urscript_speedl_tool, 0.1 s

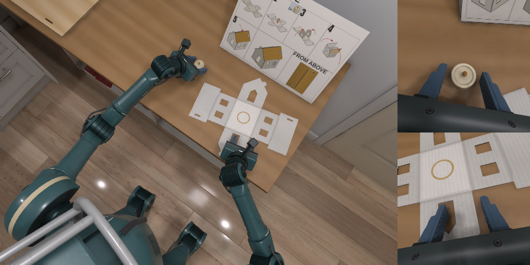R 156 967 255, 27 71 65, 92 1 -40, 53. L -2 954 557, 55 70 45, 64 0 -77, 54. Base. Camera 1765, 0 96 29, 100 0 0

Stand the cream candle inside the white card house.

speedl(in_tool([-0.004, -0.001, 0.008, 0.00, 0.00, 0.00]), a=5) # right
rq_move(132) # right
speedl(in_tool([-0.008, -0.010, 0.023, 0.00, 0.00, 0.00]), a=5) # left
rq_move(184) # left
set_base([0.000, 0.000, 0.00])
